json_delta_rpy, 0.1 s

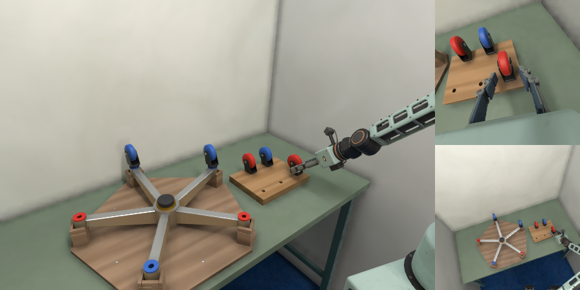R 646 -134 71, 70 23 -68, 31 -95 -1, 57. Base. Camera -143 488 647, 84 -29 -46, -32 -95 1

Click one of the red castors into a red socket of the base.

{"arm": {"position": {"x": 3.4, "y": 1.3, "z": -3.0}}}
